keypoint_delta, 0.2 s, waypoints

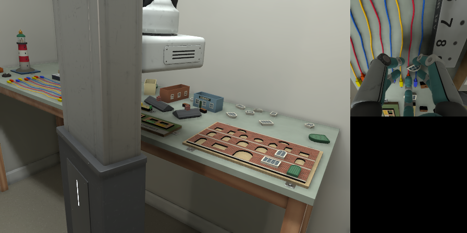R -453 358 1342, 0 100 0, 100 0 2, 41, tips 0 -28 146, 27 -8 146, 17 24 147, -17 23 147, -27 -9 146. Base. Camera 1244, 2 35 94, 100 -6 0

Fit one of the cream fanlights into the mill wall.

R509493505504500495494501508t500499500i500500500m500499499r500500500l500500500
